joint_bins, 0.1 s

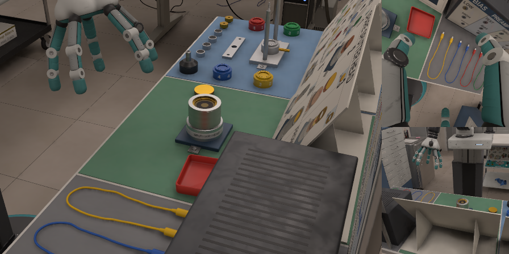R joints 12 9 129 -19 22 127, 527 -132 266, 32 -19 -93, -54 -84 -1, 158, tips 0 -88 147, 83 -27 147, 52 71 147, -51 71 147, -83 -27 147. Torso joints 817. Base. Camera 902 -790 664, -27 78 -57, 95 33 -1

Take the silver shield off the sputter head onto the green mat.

118 134 121 131 134 137 230 128 131 128 125 129 128 126 126 128 130 126 128 131 129 128 128 128 128 128
